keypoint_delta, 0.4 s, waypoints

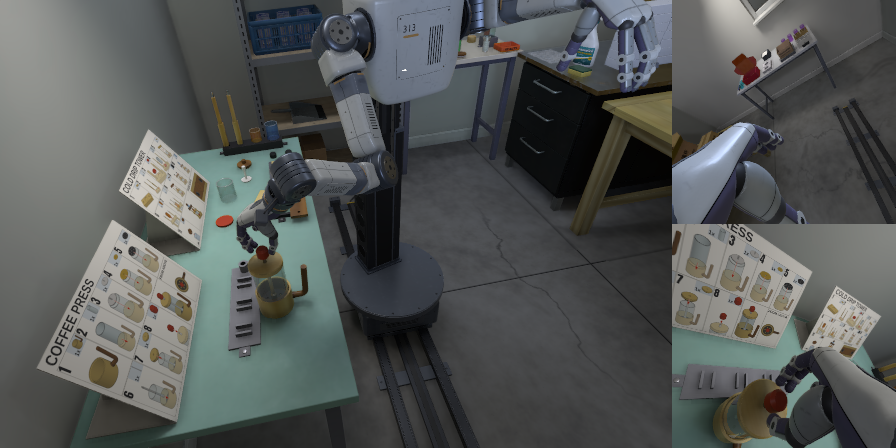R -213 576 648, 0 100 0, -93 0 36, 34, tips 15 22 124, 24 71 125, 6 71 125, -10 41 63, -22 40 57. L 399 232 637, 0 100 0, -43 0 90, 96, tips 15 12 123, 21 -106 124, 4 -106 125, -13 -107 122, -28 -104 102. Base. Camera 776, -5 63 78, 100 8 0

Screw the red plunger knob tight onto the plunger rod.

R500501500501499549500499451t500500500i500500500m500500500r500500504l500500501 L500500500 B500500500
